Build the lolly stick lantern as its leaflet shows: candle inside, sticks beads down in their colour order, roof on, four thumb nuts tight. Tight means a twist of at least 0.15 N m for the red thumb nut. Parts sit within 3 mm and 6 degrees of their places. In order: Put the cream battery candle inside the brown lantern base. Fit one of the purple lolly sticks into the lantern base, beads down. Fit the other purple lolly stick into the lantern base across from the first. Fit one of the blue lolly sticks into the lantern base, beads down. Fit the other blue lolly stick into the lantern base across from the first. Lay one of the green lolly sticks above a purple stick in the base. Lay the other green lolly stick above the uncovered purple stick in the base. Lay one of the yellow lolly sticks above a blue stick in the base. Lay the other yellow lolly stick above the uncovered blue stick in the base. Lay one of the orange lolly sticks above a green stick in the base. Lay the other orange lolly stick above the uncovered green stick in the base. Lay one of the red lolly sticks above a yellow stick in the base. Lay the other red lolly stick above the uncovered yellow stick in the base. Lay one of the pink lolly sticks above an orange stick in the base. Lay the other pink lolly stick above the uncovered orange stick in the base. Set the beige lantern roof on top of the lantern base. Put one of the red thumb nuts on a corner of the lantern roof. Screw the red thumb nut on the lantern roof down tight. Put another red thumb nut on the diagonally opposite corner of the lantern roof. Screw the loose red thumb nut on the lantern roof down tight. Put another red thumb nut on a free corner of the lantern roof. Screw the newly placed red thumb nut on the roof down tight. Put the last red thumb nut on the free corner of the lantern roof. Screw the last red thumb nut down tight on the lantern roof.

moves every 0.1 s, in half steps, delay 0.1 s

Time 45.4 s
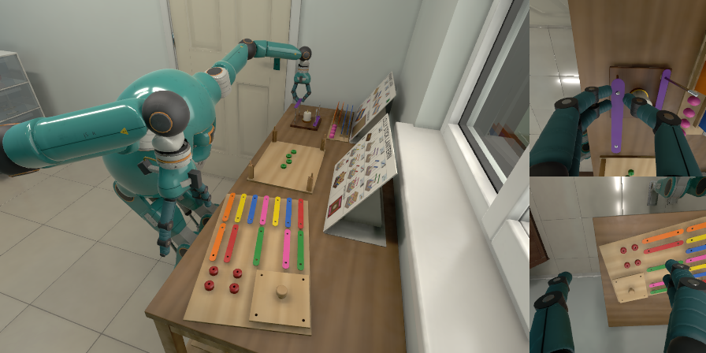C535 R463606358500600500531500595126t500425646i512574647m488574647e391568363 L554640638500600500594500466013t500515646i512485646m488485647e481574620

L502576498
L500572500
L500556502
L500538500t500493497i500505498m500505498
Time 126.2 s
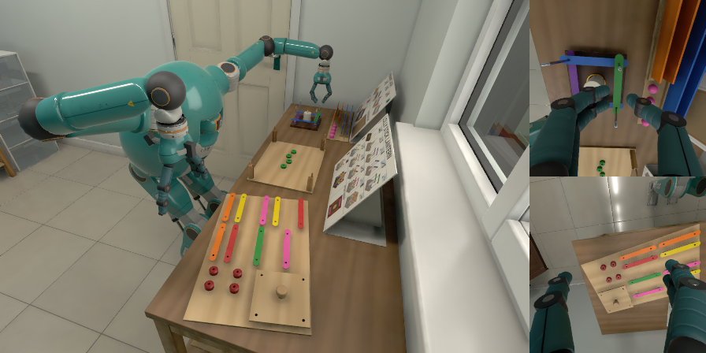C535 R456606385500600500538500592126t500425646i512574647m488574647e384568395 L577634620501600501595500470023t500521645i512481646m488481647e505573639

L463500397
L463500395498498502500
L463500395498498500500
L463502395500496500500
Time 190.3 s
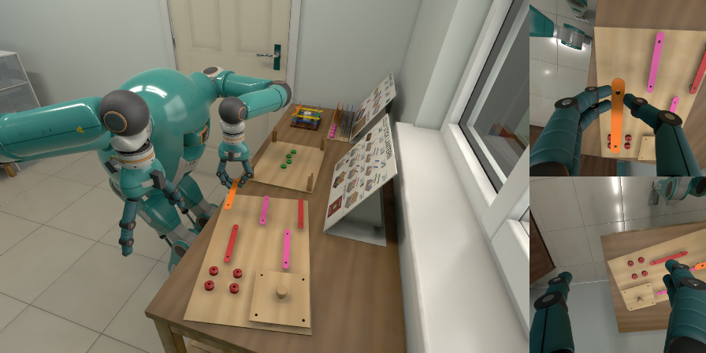C535 R447606358500600500537500593126t500425646i512574647m488574647e376568367 L481634430500600500599500487014t500516645i512485647m488485646e515585496

hold
L500500500
B500501500
B499505500
B499513500
B498521499
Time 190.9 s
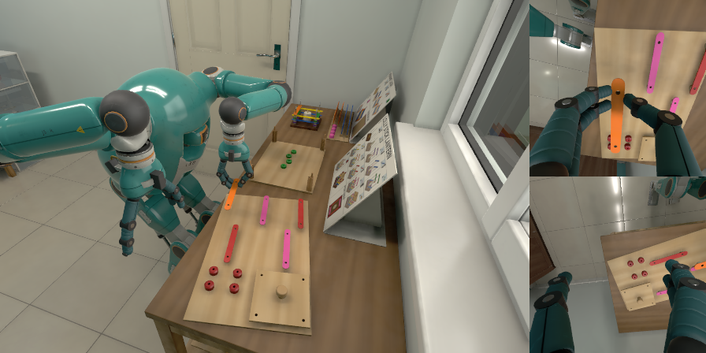C535 R447606358500600500537500593126t500425646i512574647m488574647e376568368 L481634430500600500599500487014t500516645i512485647m488485646e515585497

B497526499
B497526499
B498522499
B499515499
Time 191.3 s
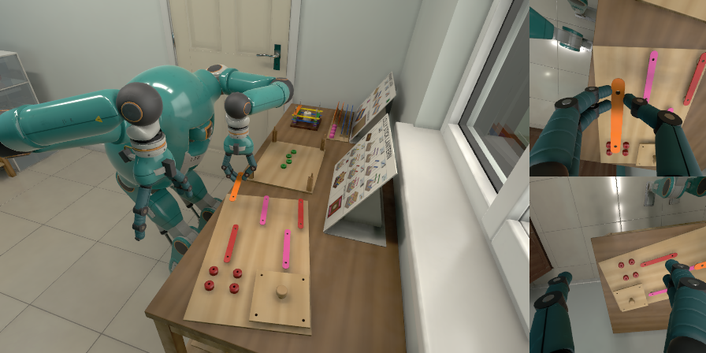C535 R450606369500600500538500593126t500425646i512574647m488574647e379568378 L484634441500600500599500487014t500516645i512485647m488485646e518585506

B499506500
hold
hold
hold
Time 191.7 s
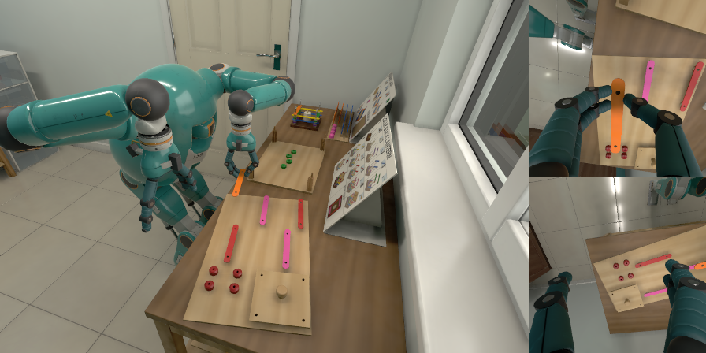C535 R451606373500600500538500593126t500425646i512574647m488574647e380568382 L486634445500600500599500487014t500516645i512485647m488485646e519585510

hold
hold
hold
hold
L511500518
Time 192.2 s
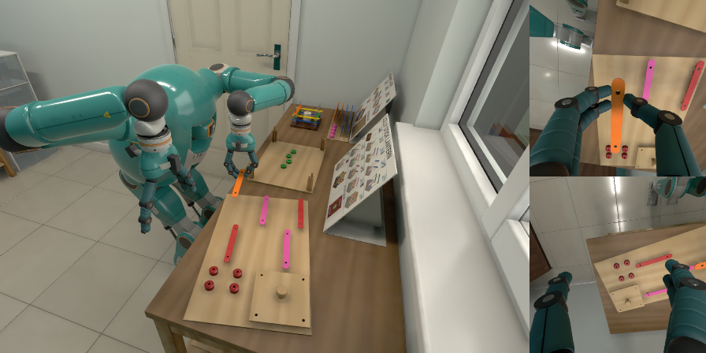C535 R451606372500600500538500593126t500425646i512574647m488574647e379568381 L485634444500600500599500487014t500516645i512485647m488485646e519585510

L523500539
L539500564500502500500
L549498585500504500500
L553498596
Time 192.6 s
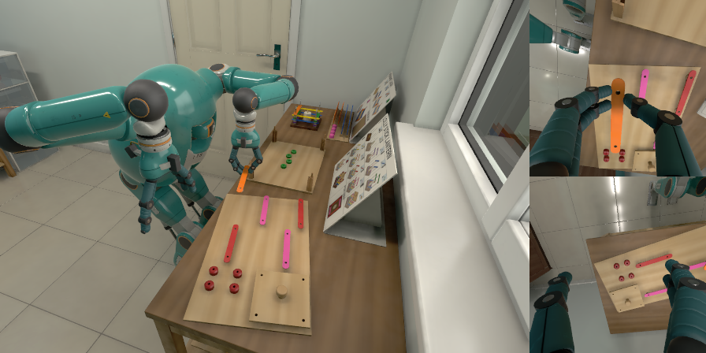C535 R451606372500600500538500593126t500425646i512574647m488574647e379568381 L489634450500600500599500487014t500516645i512485647m488485646e525586518

L553500596502502500500
L551500595502504500500
L551500595
L553500596500502500500
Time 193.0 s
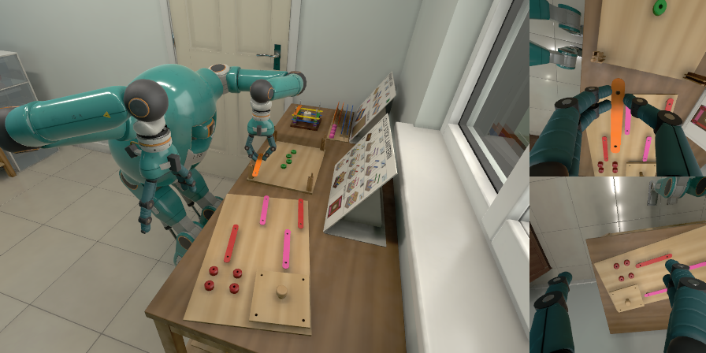C535 R451606372500600500538500593126t500425646i512574647m488574647e379568382 L502634473500600500599500484014t500515645i512485647m488485646e534588540

L553500596502504500500
L551500595
L551500595502502500500
L551500595500502500500
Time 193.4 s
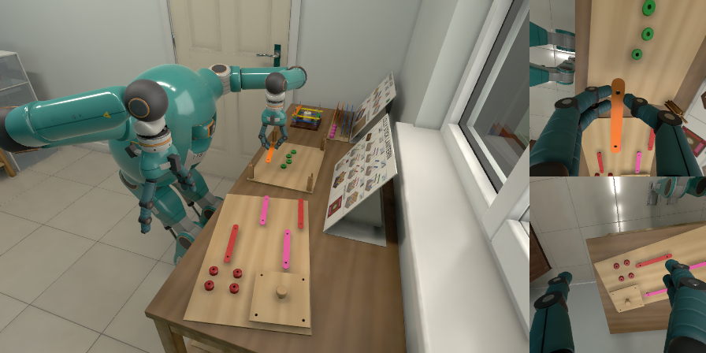C535 R451606372500600500538500593126t500425646i512574647m488574647e379568382 L513634495500600500598500482014t500515645i512485647m488485646e537589564

L549500595500504500500
L549500597
L551500597502502498500e457482606
L549500597502504498500e451476598
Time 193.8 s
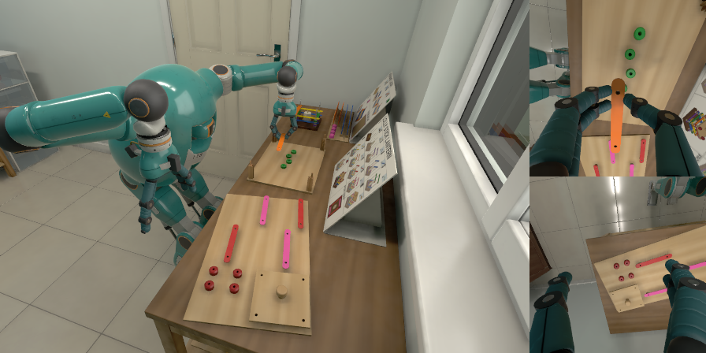C535 R451606372500600500538500593126t500425646i512574647m488574647e379568382 L524634516499600500598500480014t500515645i512485647m488485646e531587590

L547500597e444476591
L549498597500502500500e437470584
L549500597500502500500
L546500598500504500500
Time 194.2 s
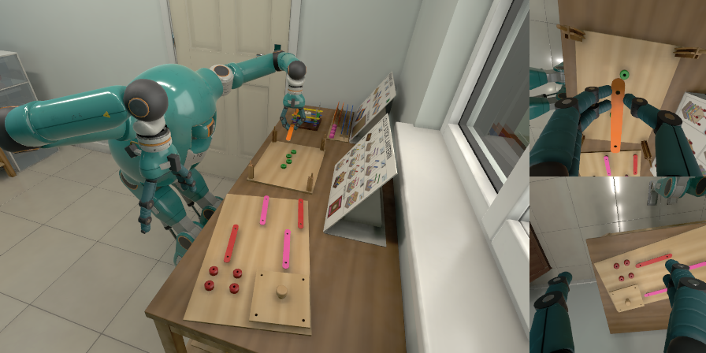C535 R451606372500600500538500593126t500425646i512574647m488574647e379568381 L534634535500600500597500478014t500515645i512485647m488485646e519582610

L546498598
L546500598502504498500
L546500598
L546500598500502500500
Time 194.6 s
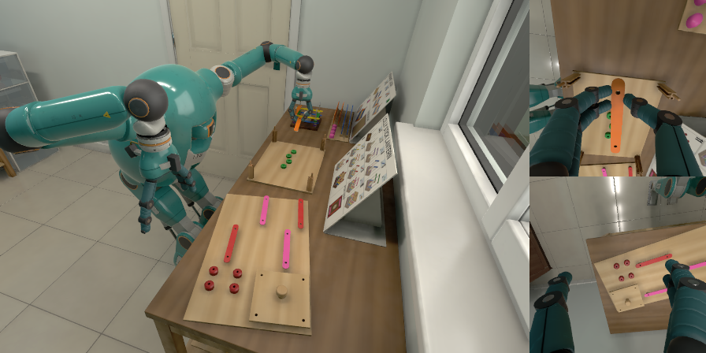C535 R451606372500600500538500593126t500425646i512574647m488574647e380568381 L544633557500600500597500476013t500515645i512485647m488485646e505575622

L544500598500504500500
L544500600
L544500600500502498500
L542500600500504498500
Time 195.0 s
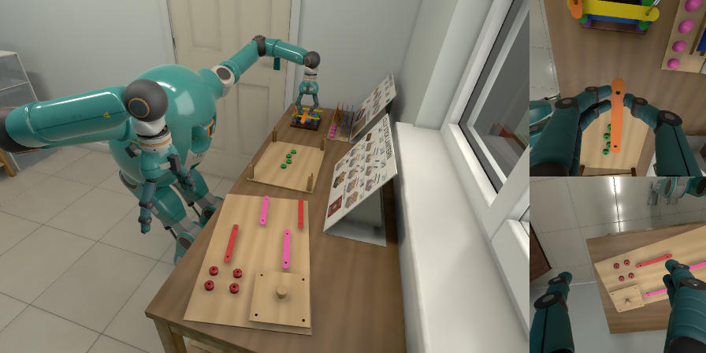C535 R451606372500600500538500593126t500425646i512574647m488574647e380568381 L554634579499600500596501473013t500515645i512485647m488485646e496570626

L542500600
L544500600502502500500
L542500598502504500500
L542500600
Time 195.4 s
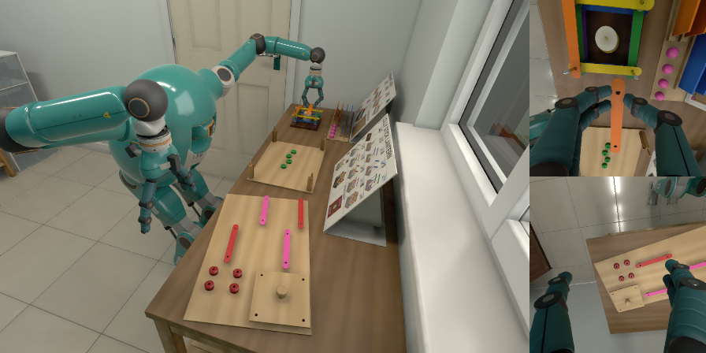C535 R451606372500600500538500593126t500425646i512574647m488574647e380568381 L564633601500600500596500471013t500515645i512485647m488485646e494569627

L538500597500502498500
L531502573500502498500
L521500549
L510500524
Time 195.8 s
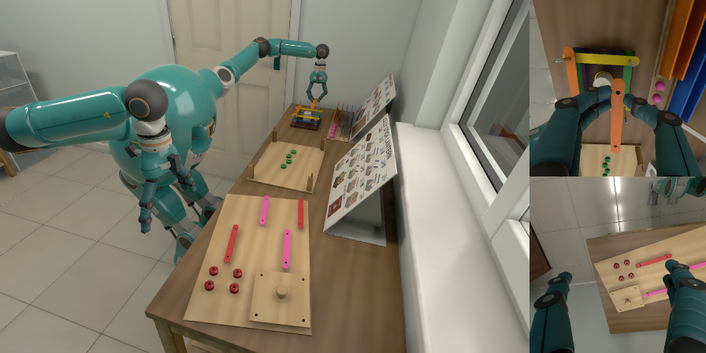C535 R451606372500600500538500593126t500425646i512574647m488574647e380568381 L572633622500600499595500469013t500515645i512485647m488485646e498573626

hold
hold
hold
hold
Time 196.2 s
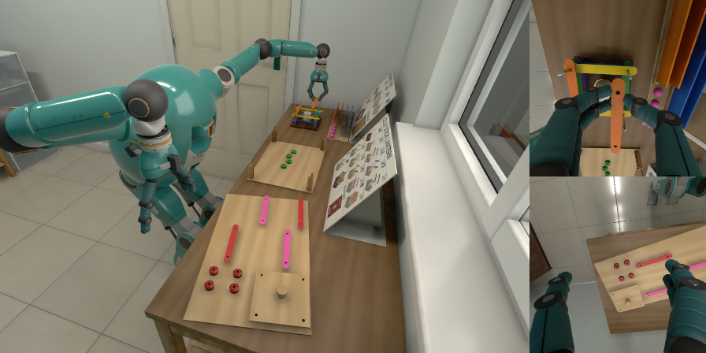C535 R451606372500600500538500593126t500425646i512574647m488574647e380568381 L574634627500600500595500469013t500515645i512485647m488485646e500574626

L511502504502502500500
L523504506
L527506507
L523506506500502500500
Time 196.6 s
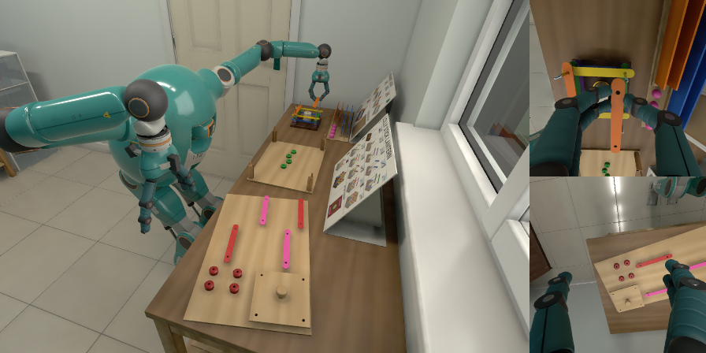C535 R451606372500600500538500593126t500425646i512574647m488574647e380568381 L577634627500600501595500468013t500515645i512485647m488485646e502576624

L513506505
L506506501e505496495
L502508500e500494498
L500510500
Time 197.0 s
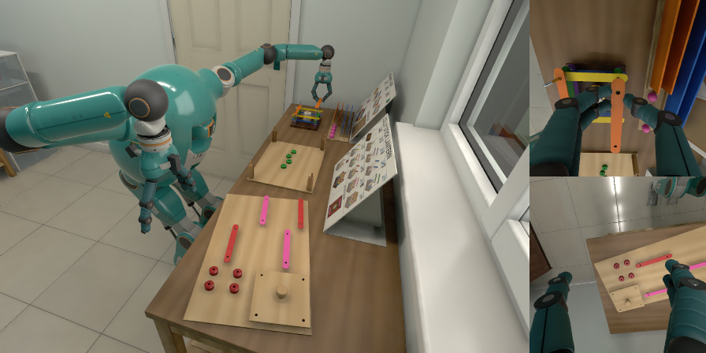C535 R451606372500600500538500593126t500425646i512574647m488574647e380568381 L580635628500600501594501467013t500515645i512485647m488485646e506578622

L498514502
L500510502
L500508500
hold
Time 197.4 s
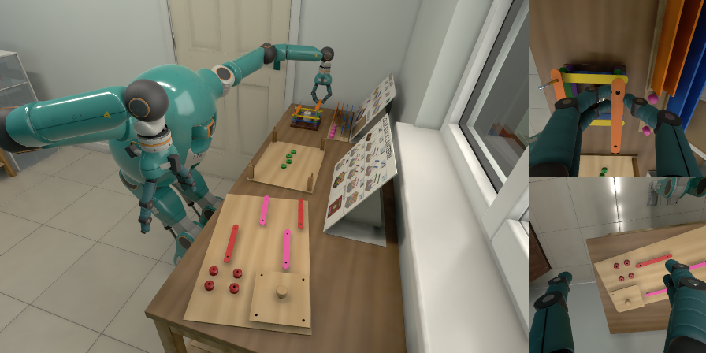C535 R451606372500600500538500593126t500425646i512574647m488574647e380568381 L580638629500600501594500467013t500515645i512485647m488485646e506578623

hold
L500500500
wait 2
L500512500
L500526500
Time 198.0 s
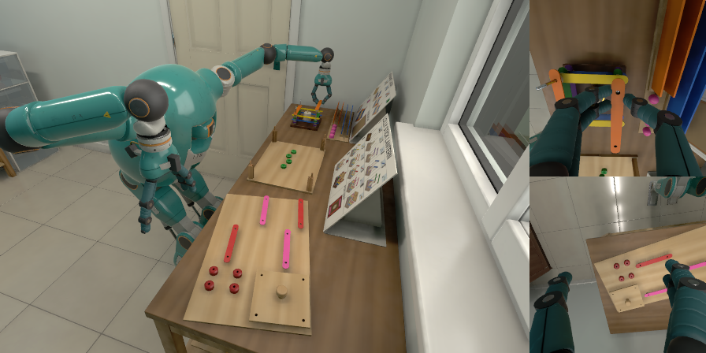C535 R451606372500600500538500593126t500425646i512574647m488574647e380568381 L580638628500600501594500467013t500515645i512485647m488485646e506578623

L500542500
L500550500t500495498i500505498m500505498
L500538500t500498499i500502499m500502499
L500518500t500501500i500499500m500499500
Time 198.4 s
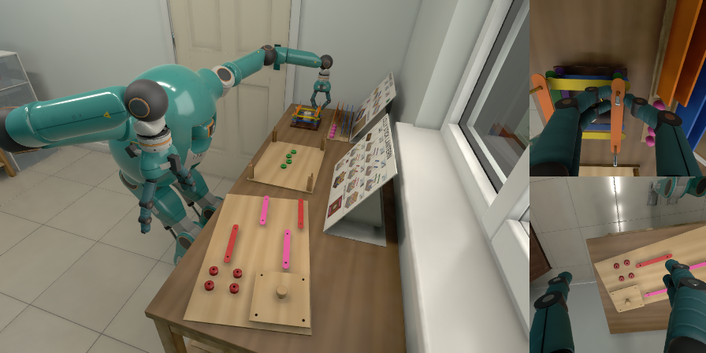C535 R451606372500600500538500593126t500425646i512574647m488574647e380568381 L580648629500600501594501467014t500516645i512485646m488485646e506580623

Lt500502500i500498500m500497500
Lt500503500i500497500m500497500
hold
L500500500i500498500
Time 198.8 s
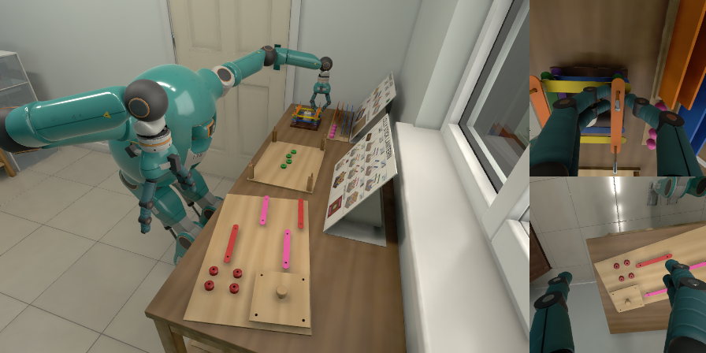C535 R451606372500600500538500593126t500425646i512574647m488574647e380568381 L580649629500600501594500467019t500519645i512482647m488482646e506581623

Lt500501500m500499500
Lt500501500i500499500
L500498500
L500482500
L500460498
L498436491
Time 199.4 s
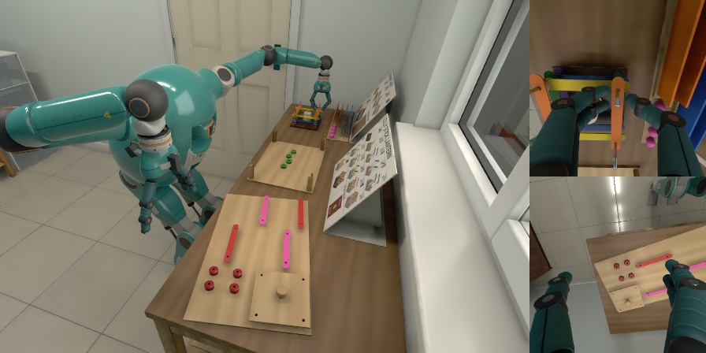C535 R451606372500600500538500593126t500425646i512574647m488574647e380568381 L580646628500600501594500467022t500520645i512481647m488481646e506580623

L494422478
L487442451500498500500
L483472421500496500500
L478492404500496500500
